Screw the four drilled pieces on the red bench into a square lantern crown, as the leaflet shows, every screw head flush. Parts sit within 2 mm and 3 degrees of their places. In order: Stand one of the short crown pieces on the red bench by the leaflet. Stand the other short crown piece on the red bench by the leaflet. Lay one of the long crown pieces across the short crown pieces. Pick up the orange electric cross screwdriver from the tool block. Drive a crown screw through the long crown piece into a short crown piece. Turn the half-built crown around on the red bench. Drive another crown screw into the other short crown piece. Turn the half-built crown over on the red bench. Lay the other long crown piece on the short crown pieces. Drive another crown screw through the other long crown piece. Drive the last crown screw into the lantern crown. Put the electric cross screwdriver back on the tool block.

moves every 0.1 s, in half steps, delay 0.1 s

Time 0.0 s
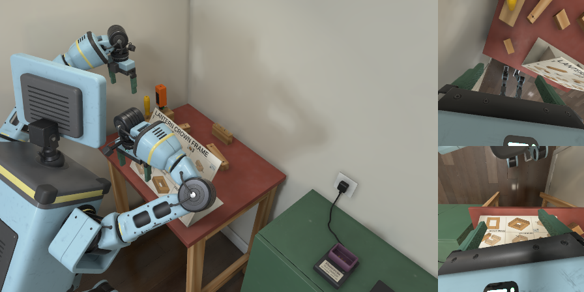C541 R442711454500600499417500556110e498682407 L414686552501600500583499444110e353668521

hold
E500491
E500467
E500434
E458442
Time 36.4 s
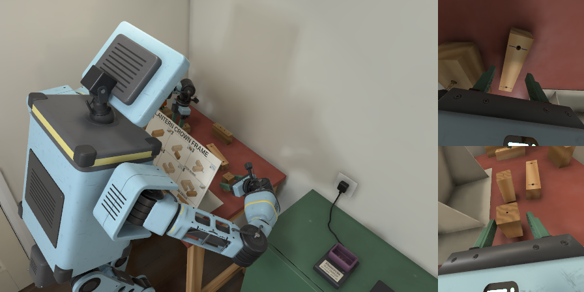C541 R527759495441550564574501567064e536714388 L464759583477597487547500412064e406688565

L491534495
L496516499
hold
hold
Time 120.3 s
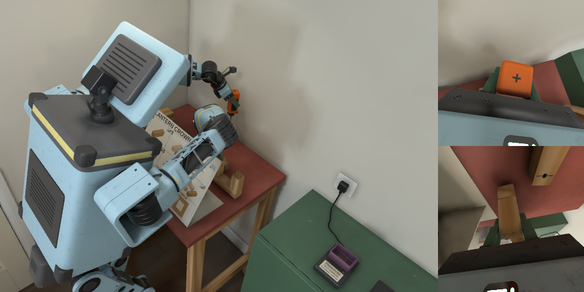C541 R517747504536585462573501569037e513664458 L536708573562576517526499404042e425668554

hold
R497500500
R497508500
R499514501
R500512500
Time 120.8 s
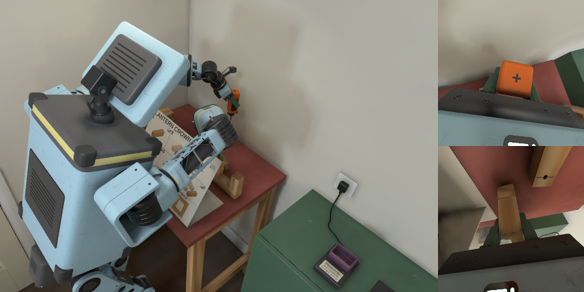C541 R517749504536585462573501569037e513665459 L536708573562576517526499404042e425668554

R499506499
R499504499
hold
hold
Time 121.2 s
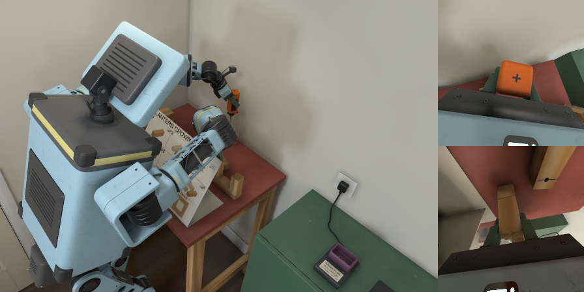C541 R517750504536585461573500569037e512666459 L536708573562576517526499404042e425668554

R501504499501500501527
hold
hold
hold
hold
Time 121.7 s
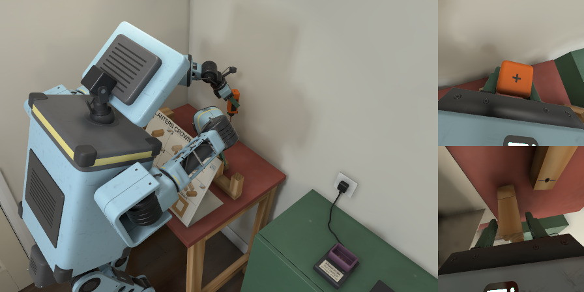C541 R517751504536585461573500569064e512666459 L536708573562576517526499404042e425668554

hold
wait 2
R495476506
R489452512
R482430519500498500500
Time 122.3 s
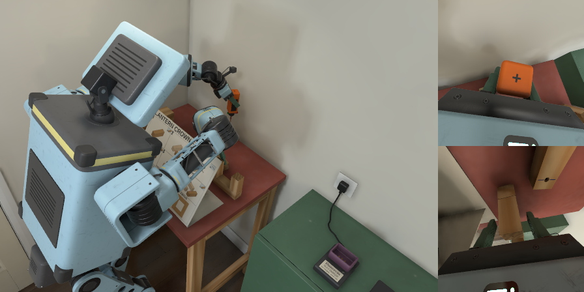C541 R517747505536585462572500569064e512664459 L536708573562576517526499404042e425668554

R482420519500496500500
R488424516500484500500
R497438509500472500500
R504446504500466500500
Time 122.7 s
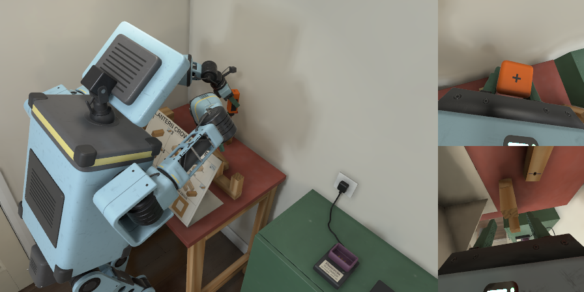C541 R514733509538585464569500573064e510657458 L536708573562576517526499404042e425668554

R506448503500464500500e499452480
R504450504500464500500e501456479
R504448504500464500500
R506448503500464500500
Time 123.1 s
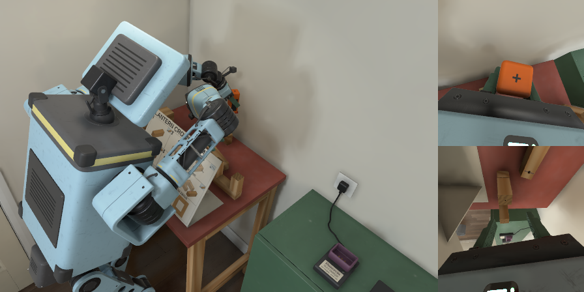C541 R515722510546585475547500588064e510647454 L536708573562576517526499404042e425668554

R504446501500464500500
R503446503500464500500
R503444503500464500500
R504446504500466500500
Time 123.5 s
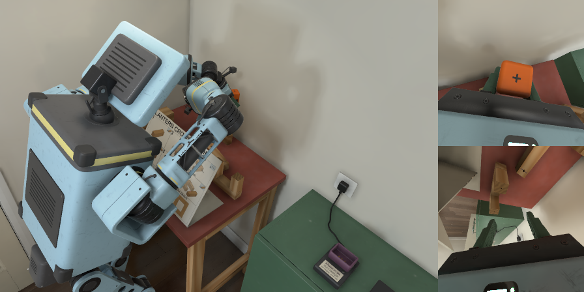C541 R516709510551585490518500598064e513638445 L536708573562576517526499404042e425668554

R504446504500466500500
R503448503500464500500
R502450504500464500500
R502454504500466500500
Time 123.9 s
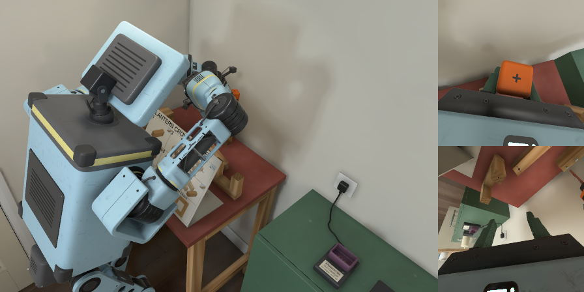C541 R517697511552585504492500600064e516633437 L536708573562576517526499404042e425668554

R502456504500468500500e506480467
R501466501500474500500
R500478500500482500500
R500490500
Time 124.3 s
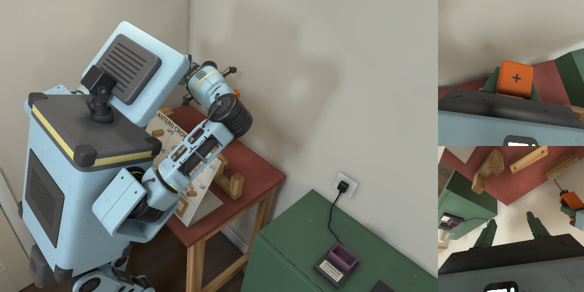C541 R517689512550585515470500596064e517630431 L536708573562576517526499404042e425668554

hold
R499500501500500500500
hold
hold
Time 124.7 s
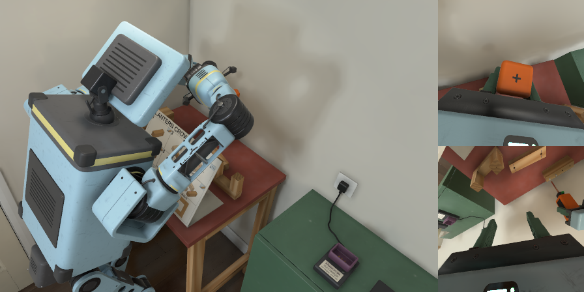C541 R517689512549585516468500595064e517630431 L536708573562576517526499404042e425668554

Re484480496
Re467462497
Re459456497
Re458460498
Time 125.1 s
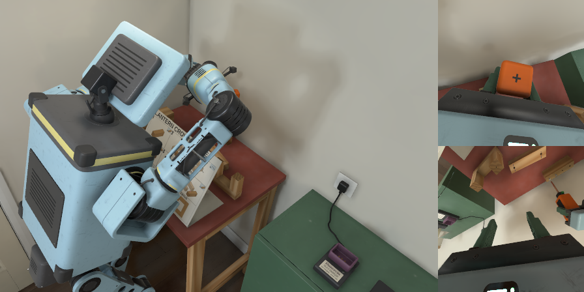C541 R517689512550585516468500595064e511623431 L536708573562576517526499404042e425668554

R499500499e458464498
Re470476499
hold
hold
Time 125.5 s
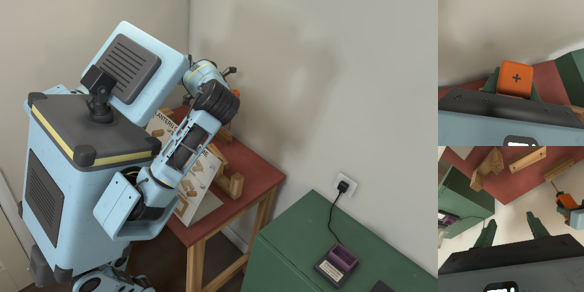C541 R517689512550585516469501595064e506619431 L536708573562576517526499404042e425668554

hold
R500510503499506504500e510516510
R500520506497514509500e522532521
R500534508496522513500e529544530
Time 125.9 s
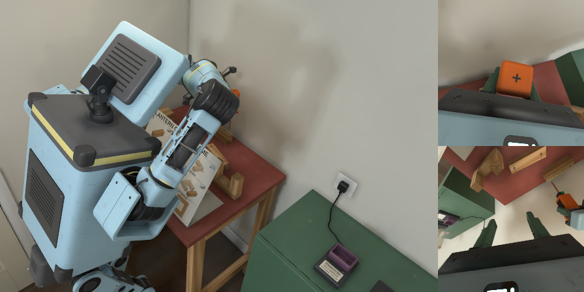C541 R517690512548587514471501596064e508622433 L536708573562576517526499404042e425668554

R502538510498528514500e525546535
R502548510498530517500
R502552513496530518500
R500550514499530518500
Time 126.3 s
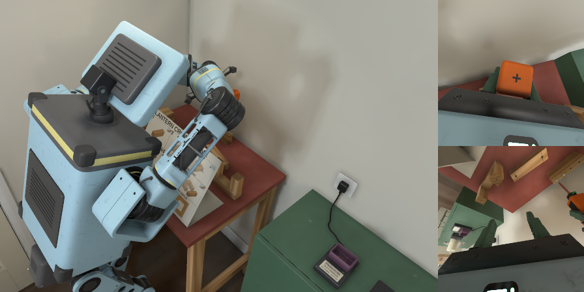C541 R517699515539592503491501600064e512631440 L536709573562576517526499404042e425668554

R499552516500530517500
R500552517502532518500
R500552517502532518500
R500554517503530517500
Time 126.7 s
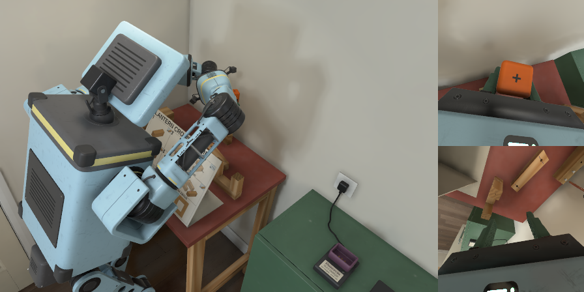C541 R517709518528596496512501599064e513638445 L536708573562576517526499404042e425668554

R499554518506530517500
R499554518506530517500
R501554520506530517500
R499554521509530517500
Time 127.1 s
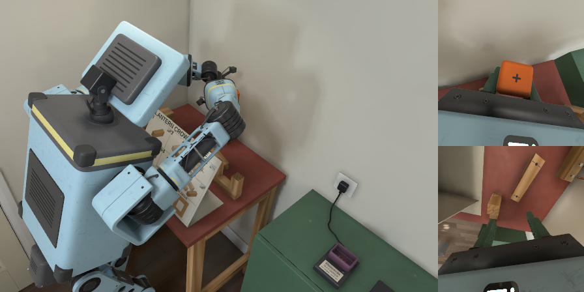C541 R517722522513599494537501593064e516650451 L536708573562576517526499404042e425668554

R499554521509530517500
R501552520510530515500
R501552520510530515500e507534507
R502550521512532514500
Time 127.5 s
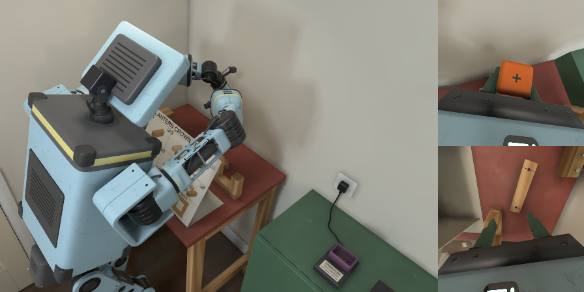C541 R517733527499600499557501582064e518659452 L536708573562576517526499404042e425668554

R501550523512532514500
R502546521513530512500
R502546521514530511500
R503544520514530511500
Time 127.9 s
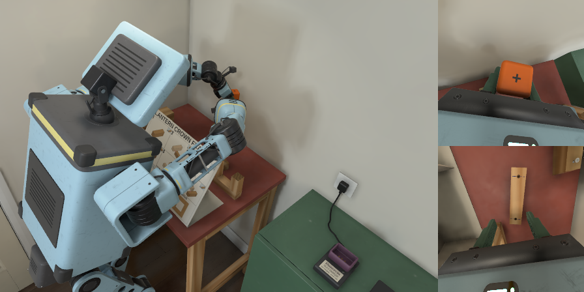C541 R517744531491599509574501567064e520667452 L536708573562576517526499404042e425668554

R502540518514528511500
R502530516512522508500
R502520510507516504500
R500510506504508501500
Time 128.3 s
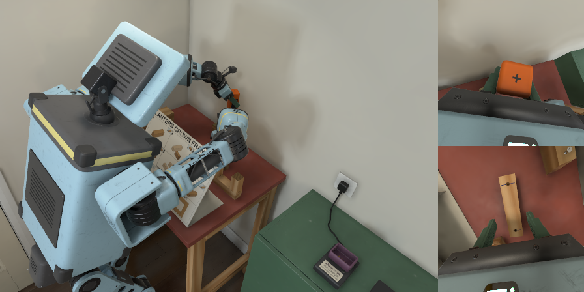C541 R518751535487597519585501553064e521671451 L536708573562576517526499404042e425668554

hold
hold
hold
R497516503
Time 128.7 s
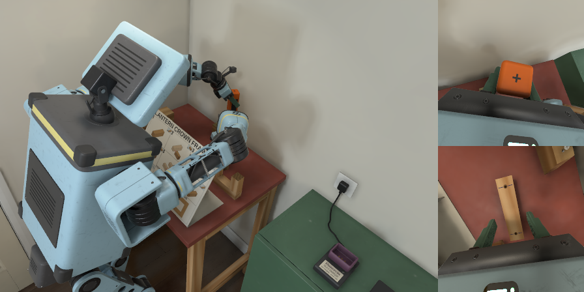C541 R518753536487597521587501550064e522672451 L536708573562576517526499404042e425668554

R495536509
R492556512
R492560514
R493550510
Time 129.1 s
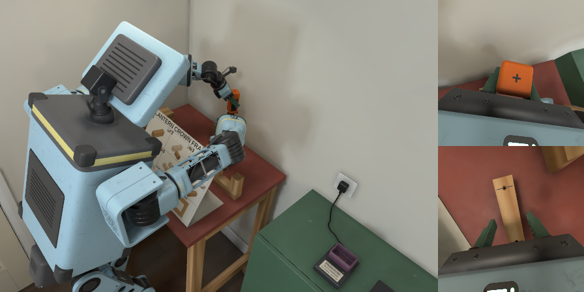C541 R516763538486597521587501550064e519680455 L536708573562576517526499404042e425668554

R496532507
R499516504
hold
hold
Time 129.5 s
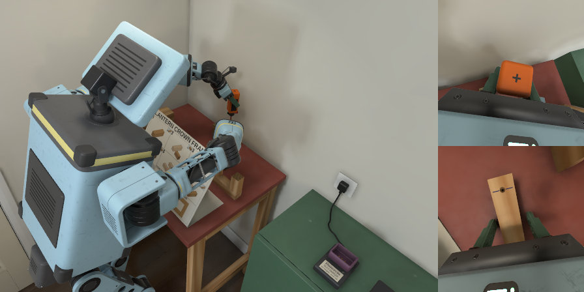C541 R515767539486597521587501550064e517683456 L536708573562576517526499404042e425668554

R500498500500500500460
R500500500500500500460
R500500500500500500460
R499500499500500500460
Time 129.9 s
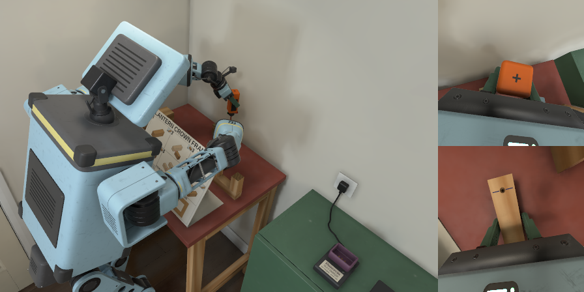C541 R516767539487597521587501550038e517684456 L536708573562576517526499404042e425668554

R499500499500500500490
R500500500500500500490
R500500500500500500490
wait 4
R500474500
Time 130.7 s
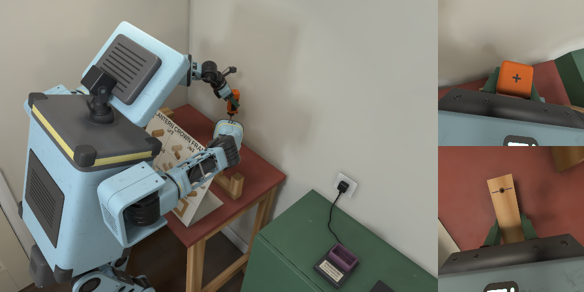C541 R515767539487597521587501550037e517684456 L536708573562576517526499404042e425668554

R501446496500498500500
R511420480500494500500
R517412458500492500500e537428458
R527410443500490500500e542424441
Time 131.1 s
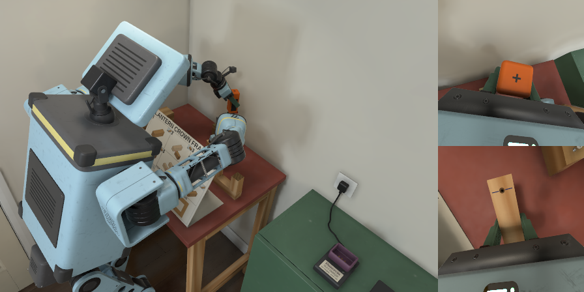C541 R518753535486597521585500553037e522672451 L536708573562576517526499404042e425668554

R531416433500488500500e543434431
R535424425499486501500e542446424
R539434418499486501500e540456420
R543450411499486501500e539466413
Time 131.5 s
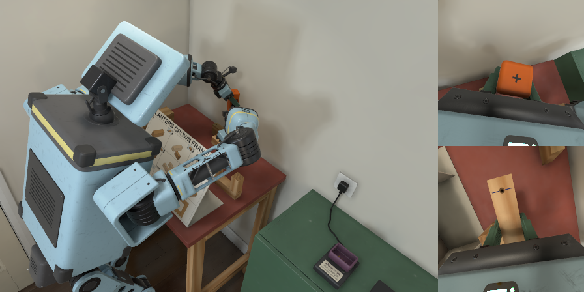C541 R525737519484597520579500561037e531659434 L536708573562576517526499404042e425668554

R541466410499484501500e534478414
R535484425500486500500e526492431
R525498447500490500500e517498450
R512504473e508500474
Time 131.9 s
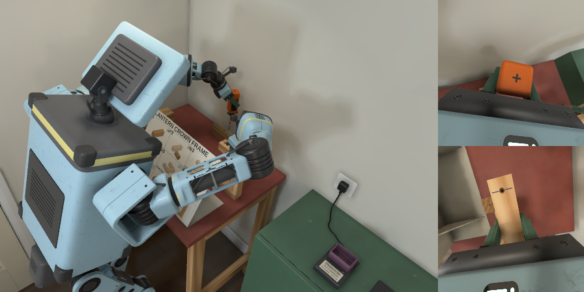C541 R533732504482597519573500568037e537656419 L536708573563576517526499404042e425668554

Re503502494
R500498500
hold
R497500497
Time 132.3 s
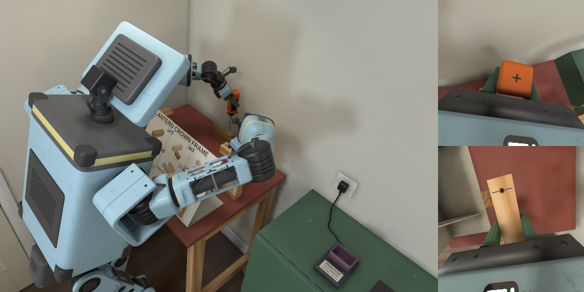C541 R533733503482597518573501568037e538657419 L536708573562576517526499404042e425668554

R485504486
R474510475
R465516467
R465520467
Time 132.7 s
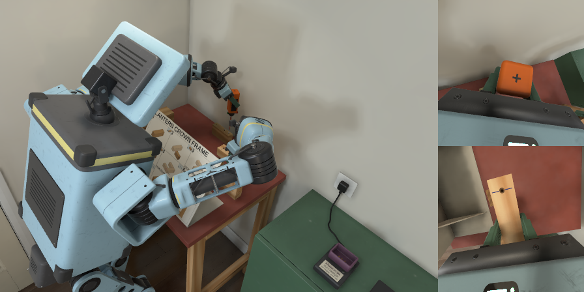C541 R528735498482597518573501568037e538656415 L536708573562576517526499404042e425668554

R477522478
R491520492
R499512499
hold
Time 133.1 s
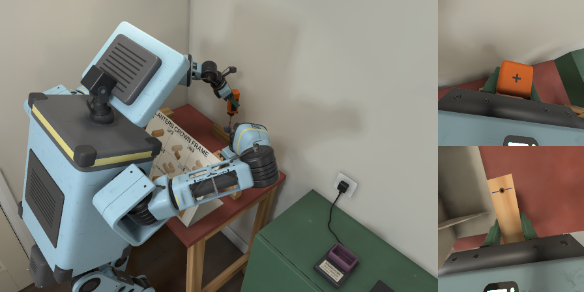C541 R525739495482597518573501568037e539657413 L536708573562576517526499404042e425668554

hold
R501498501
hold
hold
R499500501
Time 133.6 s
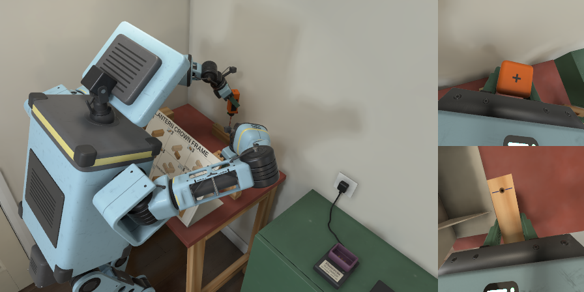C541 R526739496482597518573501568037e539657413 L536708573562576517526499404042e425668554

hold
hold
hold
R500502500500500500527
hold
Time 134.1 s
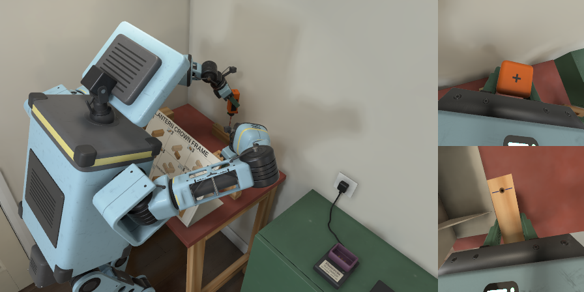C541 R525739496482597518573501568037e539657414 L536708573562576517526499404042e425668554

hold
hold
hold
hold
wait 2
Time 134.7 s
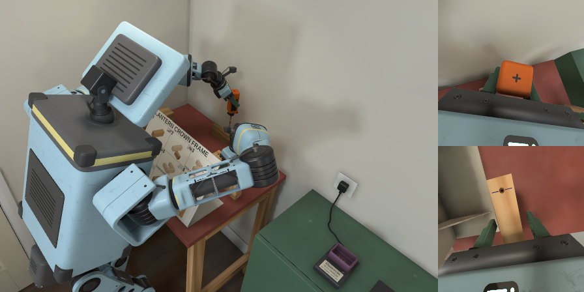C541 R525739496482597518573501568064e539657414 L536708573562576517526499404042e425668554

R503476494e496480493
R508454488e497474480
R515438484504500504500e502480460
R521444478510498510500e509498450
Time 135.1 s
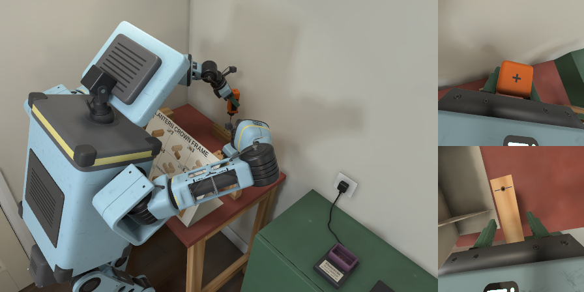C541 R527731494481596519573501568064e539653410 L536709573562577516526499404042e425668554

R525468477517498516500
R522506474523500522500
R522522474526500525500
R525522474526500525500
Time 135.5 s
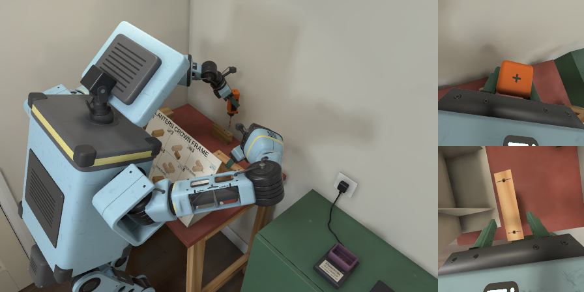C541 R531728489469590531573501569064e541658399 L536709573562576517526499404042e425668554

R526524472526500525500
R526524470526500525500
R526524470526500525500
R527522471528502526500
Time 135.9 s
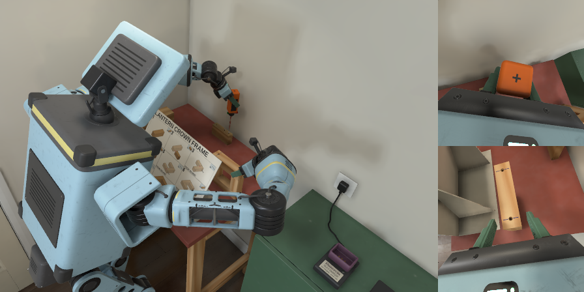C541 R537733483454575547572501569064e543671386 L536708573562576517526499404042e425668554

R526520472526500525500
R522516474525500523500
R515512481520500519500
R512508487513500512500
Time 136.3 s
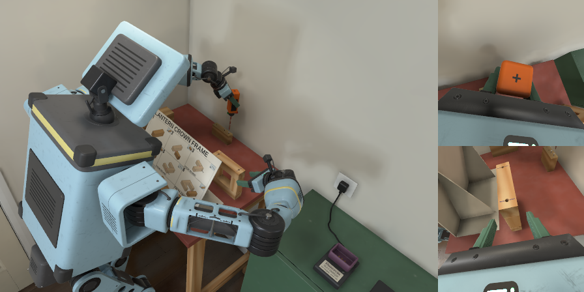C541 R542737477441554561573501569064e542685377 L536708573562576517526499404042e425668554

R505504494507500507500
hold
hold
hold
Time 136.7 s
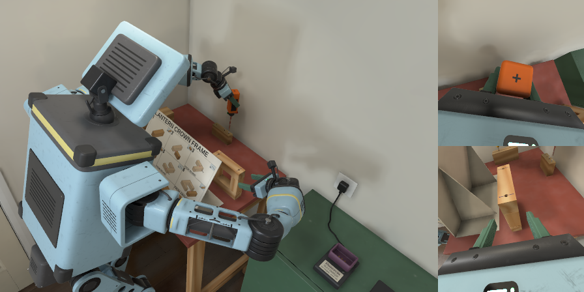C541 R543738477440550563573501569064e542686377 L536708573562576517526499404042e425668554

R490506510
R479514522e503498517
R471522531
R470524532
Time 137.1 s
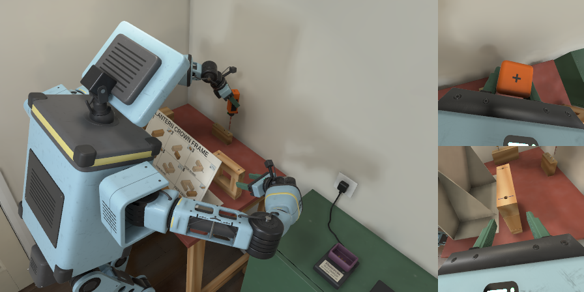C541 R540740481440550563573501569064e542686380 L536708573562576517526499404042e425668554

R474522525
R484514517
R492506509
hold
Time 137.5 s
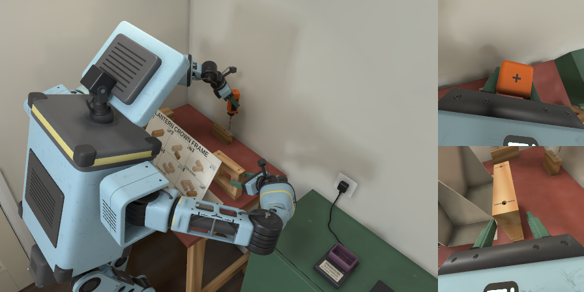C541 R536744485440550562572501569064e543688383 L536708573562576517526499404042e425668554

hold
R501500499500500500460
R501500499500500500460
R500500500500500500460
